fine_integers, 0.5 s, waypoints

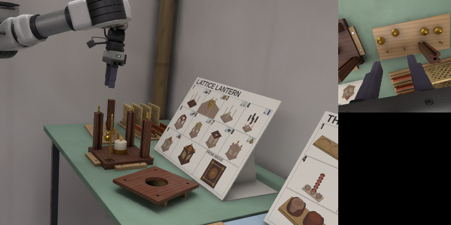R 624 85 210, -8 0 -100, 5 100 0, 41. Base. Camera 160 -1197 420, 48 85 -22, 88 -47 9
62406,8539,21010,-790,-30594,-17,4053,0,0,0

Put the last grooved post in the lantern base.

66569,16454,16732,-1348,-31257,0,4053,24,7,4
